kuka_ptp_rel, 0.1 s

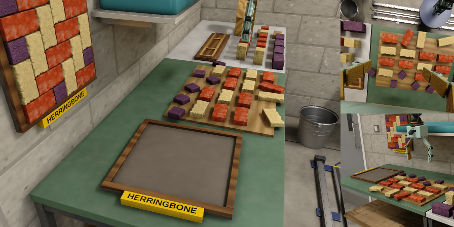R joints 37 41 90 0 50 -37, 709 -503 238, 0 0 -100, 0 100 0, 176. Torso joints 154. Base. Camera 621 846 622, 27 -81 -52, -95 -32 1

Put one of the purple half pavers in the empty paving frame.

PTP_REL {A1 0.01, A2 -0.06, A3 0.02, A4 0.00, A5 0.04, A6 -0.01}
SET_torso({t1 -9.0})
